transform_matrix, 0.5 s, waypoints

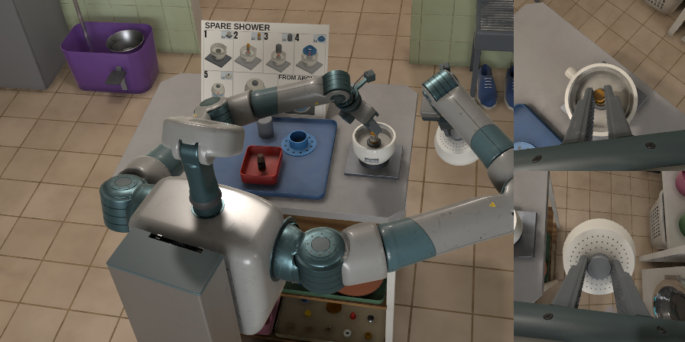R 684 -372 241, 47 -10 -88, 7 -99 15, 37. L 744 -126 136, 44 -24 -86, -48 -88 0, 16. Base. Camera -765 -624 1537, 62 37 -70, 42 -90 -11
right matrix: 0.881 0.071 0.468 0.684 0.132 -0.986 -0.100 -0.372 0.455 0.150 -0.878 0.241; gripper: 0.037
left matrix: 0.756 -0.480 0.444 0.744 -0.415 -0.877 -0.241 -0.126 0.506 -0.002 -0.863 0.136; gripper: 0.016
base: 0.000 0.000 0.000

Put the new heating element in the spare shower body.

right matrix: 0.881 0.070 0.469 0.684 0.132 -0.986 -0.100 -0.372 0.455 0.150 -0.878 0.241; gripper: 0.027
left matrix: 0.757 -0.480 0.444 0.744 -0.415 -0.877 -0.242 -0.126 0.505 -0.001 -0.863 0.123; gripper: 0.000
